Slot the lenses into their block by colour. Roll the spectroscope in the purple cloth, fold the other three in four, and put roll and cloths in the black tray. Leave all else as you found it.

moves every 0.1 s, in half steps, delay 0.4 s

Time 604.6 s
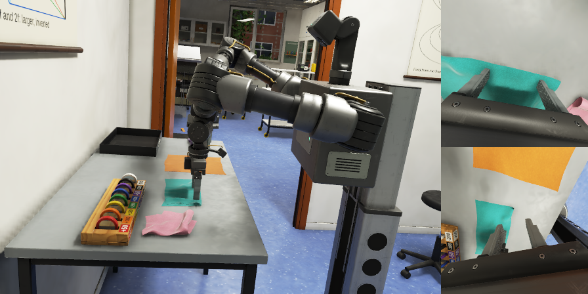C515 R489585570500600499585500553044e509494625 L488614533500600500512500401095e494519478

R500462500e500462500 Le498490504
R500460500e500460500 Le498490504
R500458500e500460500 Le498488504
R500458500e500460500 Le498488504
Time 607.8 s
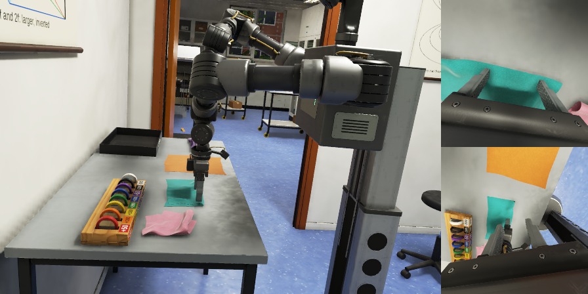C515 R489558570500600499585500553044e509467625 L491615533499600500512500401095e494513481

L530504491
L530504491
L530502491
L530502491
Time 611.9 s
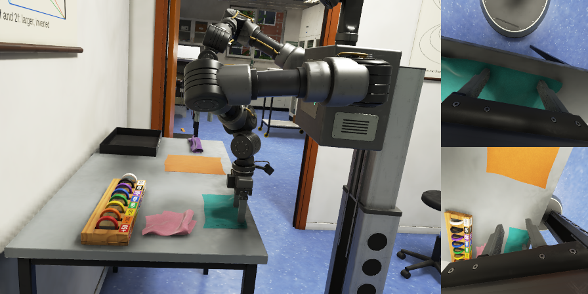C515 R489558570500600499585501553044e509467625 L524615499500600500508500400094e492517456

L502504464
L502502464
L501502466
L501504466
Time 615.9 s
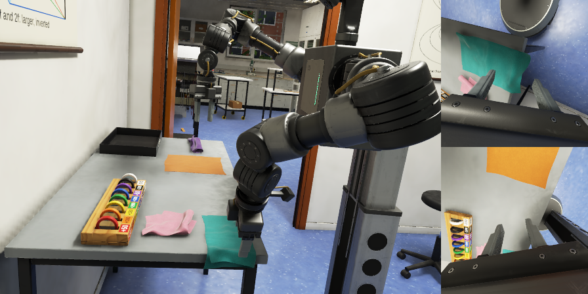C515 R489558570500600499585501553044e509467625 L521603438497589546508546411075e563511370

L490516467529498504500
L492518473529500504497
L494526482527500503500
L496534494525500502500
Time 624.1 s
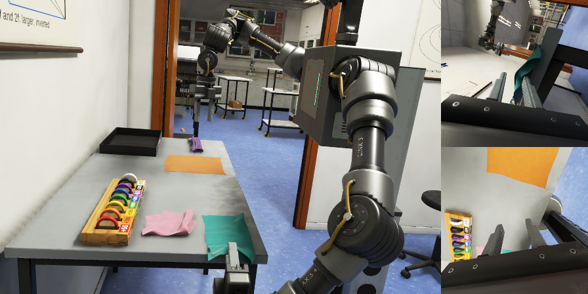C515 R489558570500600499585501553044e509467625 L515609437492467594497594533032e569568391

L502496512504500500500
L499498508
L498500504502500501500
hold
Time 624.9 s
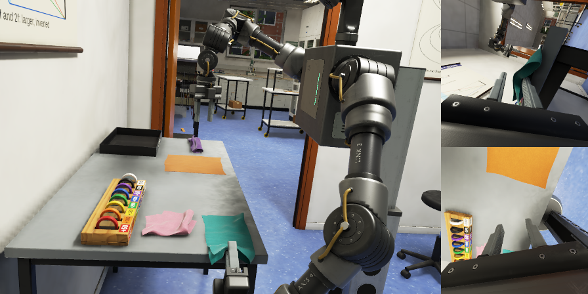C515 R489558570500600499585501553044e509467625 L515609439492456589496590544032e570574397

L500498504477502499500
L500498504475502498500
L500498504473500497500
L500500504473500497500
L500498504475500498500
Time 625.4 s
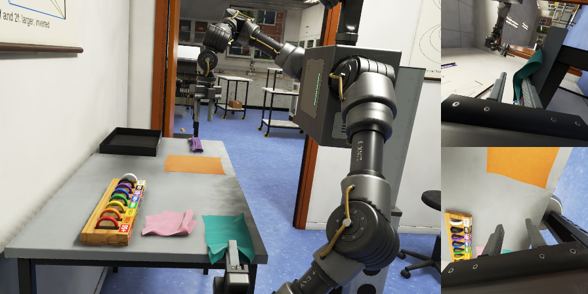C515 R489558570500600499585501553044e509467625 L515608440492462592496593537032e570571393

L498498504475500498500
L500500504473500497500
L500500504473500497500
L501500503475500498500
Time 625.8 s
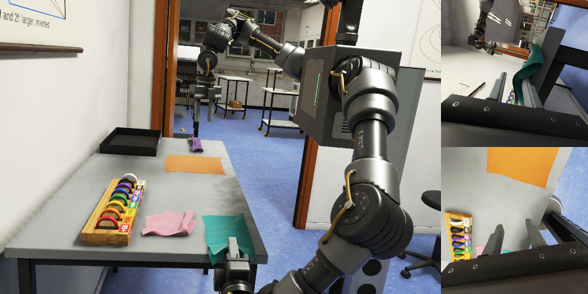C515 R489558570500600499585500553044e509467625 L515608441492481598498598519032e568559385

L501500503479500498495
L502502501487500499500
L500504500494500499494
L498506499498500499500
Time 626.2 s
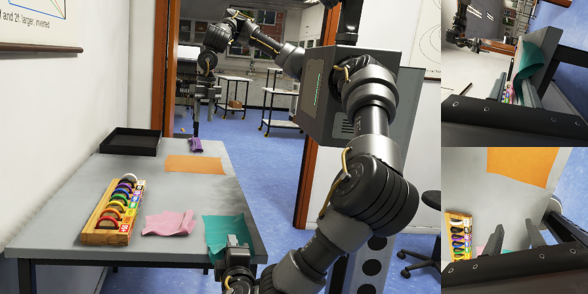C515 R489558570500600499585500553044e509467625 L515608442492500600500600500032e562545378

L500506500501500498494
L500506500
L500506500500500500492
L501512498499500502492
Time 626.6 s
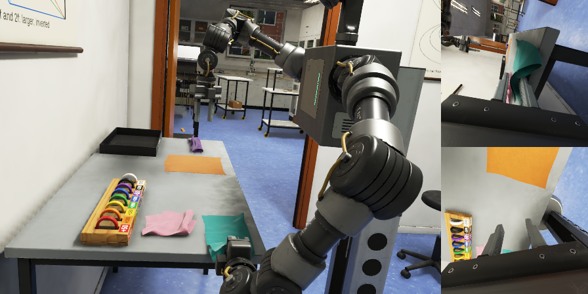C515 R489558570500600499585501553044e509467625 L515609442491511599501599489022e561538376

L501516498500500500495
L500510500
hold
hold
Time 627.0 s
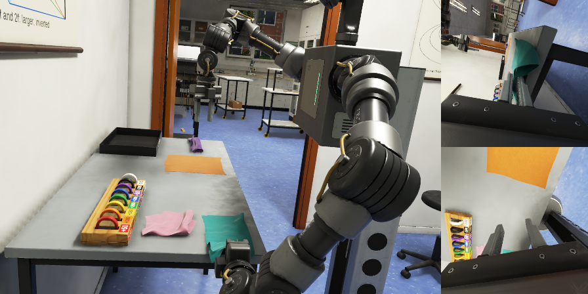C515 R489558570500600499585501553044e509467625 L515610442491511599501599489005e561539376

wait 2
L499492502491500501500
L498484504481500498500
L498478504473500497500e492428479
L500476504470502498500
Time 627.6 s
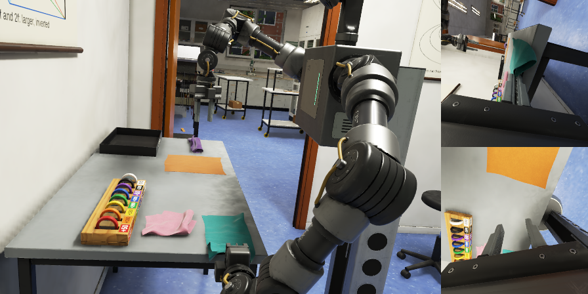C515 R489558570500600499585501553044e509467625 L515612442491511599501599489003e560541377

L499476506470502498500
L501478509471500496500
L500478511468500497500
L502478512468502497500
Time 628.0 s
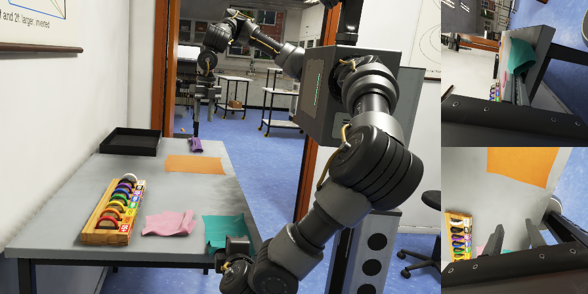C515 R489558570500600499585500553044e509467625 L515609443491522597502597478003e559532374

L501478513471502496500
L499478513471500496500
L498478514471500496500
L498480514471500496500
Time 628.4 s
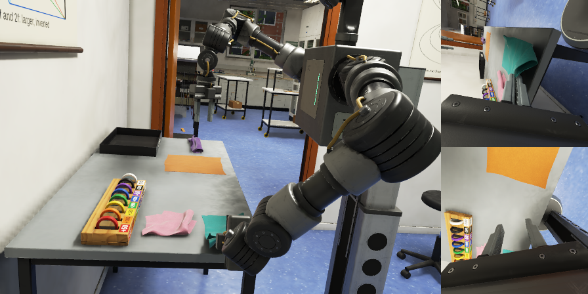C515 R489558570500600499585500553044e509467625 L515604444492544590504590456003e562520371

L497482516473500497500
L498484521470500498500
L497486523470500498500
L499486523471502496500
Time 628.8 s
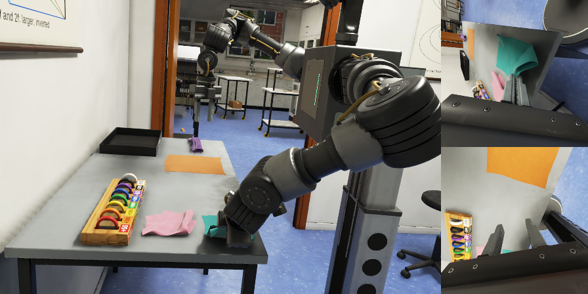C515 R489558570500600499585500553044e509467625 L515600447493563578505578438003e564515370

L498486521471500496500
L498486521473500497500
L500486522473500497500e427478530
L500486522471500496500e420472535
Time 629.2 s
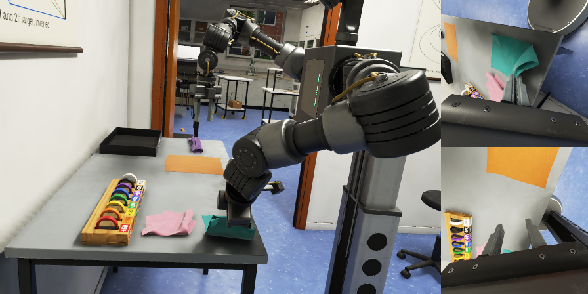C515 R489558570500600499585500553044e509467625 L514596451494578562507563422003e560513371

L499490523471500496500e409476546
L498494525471500496500
L498494525471502496500
L498496525473502497500
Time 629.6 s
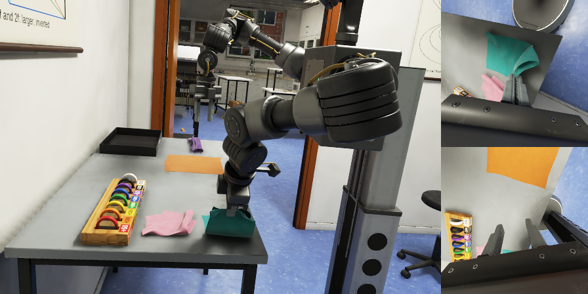C515 R489558570500600499585500553044e509467625 L514593456496589545508545411003e547510375

L498496525473500497500
L501496524473500497500
L500496522475500498500
L498496519478500500500e441470588
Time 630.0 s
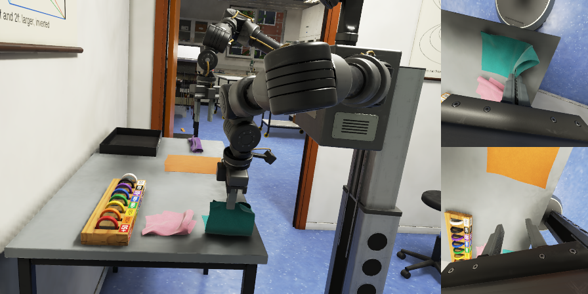C515 R489558570500600499585500553044e509467625 L514592461498597525508525403003e528505387

L500498511487500499500e466474559
L501498503e490488524
Le501502503
L501500498500500500500
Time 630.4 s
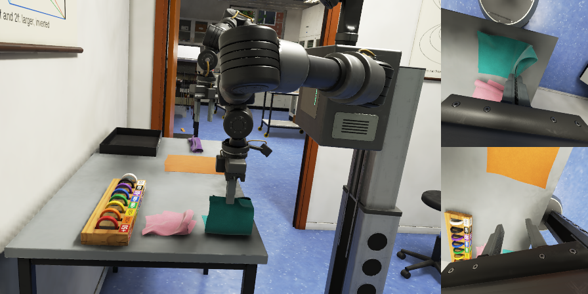C515 R489558570500600499585500553044e509467625 L513591466500600506508506400003e510500406

hold
hold
hold
L499504506496500500500e487492521
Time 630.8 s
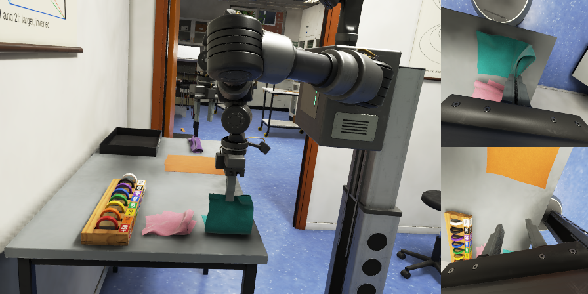C515 R489558570500600499585501553044e509467625 L513590467500600500508500400003e506496413

L500508511492500499500e477488544
L499508517489500500500e471488557
L500510522487500499500e469488567
L498510521486500498500e470492570
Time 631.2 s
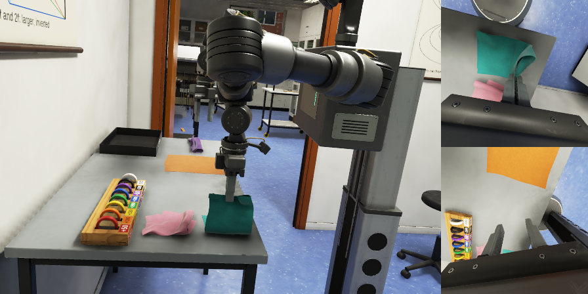C515 R489558570500600499585501553044e509467625 L513590467500600500508500400003e506497413

L498510519486498498500e475498570
L498510519487498499500
L499512517487500499500
L499512517487500499500
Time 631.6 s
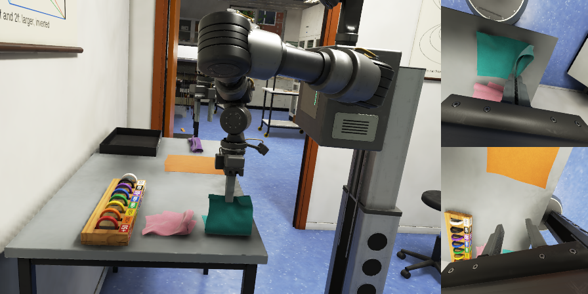C515 R489558570500600499585500553044e509467625 L513592471501600492508492401003e500494425

L498512519487500499500e487500566
L500514520487500499500e489494571
L498514519487500499500e492494570
L499512517487500499500e494506560
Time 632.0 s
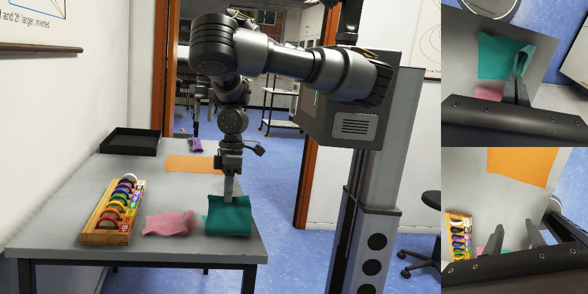C515 R489558570500600499585500553044e509467625 L513595475502598482509482402003e495495439

L500514515487500499500e495512557
L499516517487500499500e497514558
L499514517487500499500e500506561
L499514517487500499500e502502562
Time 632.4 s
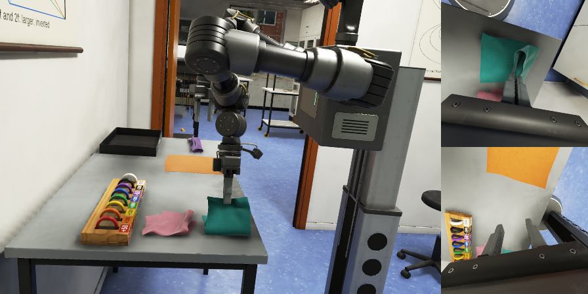C515 R489558570500600499585501553044e509467625 L512598479503596473509473404003e493494453

L499512517487500499500e505504561
L499514517487500499500
L497516516489502500500
L498516514489502500500
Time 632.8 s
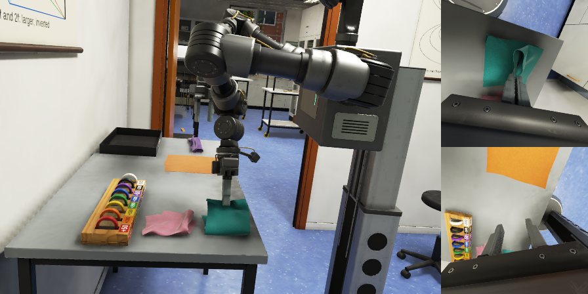C515 R489558570500600499585500553044e509467625 L512601482504593464508464407002e492497466

L500516515487500499500
L500516515487500499500
L499516517489500500500
L500516515489500500500
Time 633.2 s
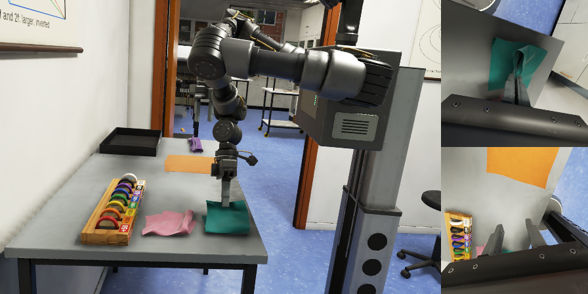C515 R489558570500600499585501553044e509467625 L512604486504589456508455411002e494499478

L500516515490500498500
L498514514494500499500
L499512513496500500500
hold
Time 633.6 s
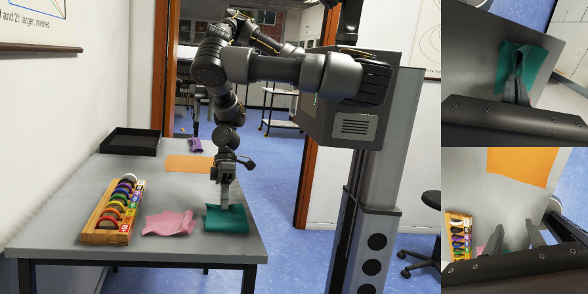C515 R489558570500600499585501553044e509467625 L512608489504585448508448415002e495504487

hold
L500500500
hold
L500500500500500500513
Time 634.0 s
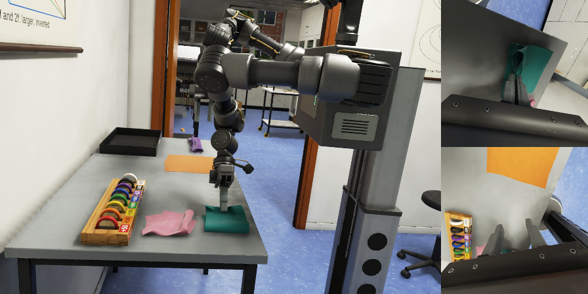C515 R489558570500600499585501553044e509467625 L512611493505582443507443418002e498509494

L500502500504500502500
L500504500506500501500
L501502498504500500500
hold
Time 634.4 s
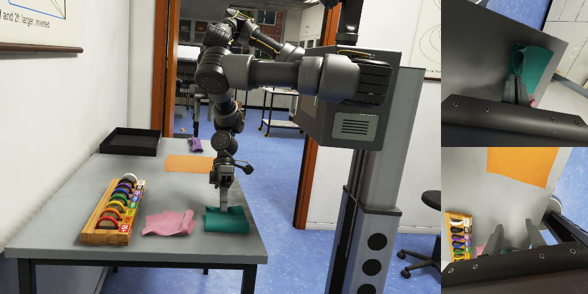C515 R489558570500600499585501553044e509467625 L512611493505582443507443418002e498509494

L499500502504500502500
L500502504506500501503
L499502506511500500500
L501504509515500500500
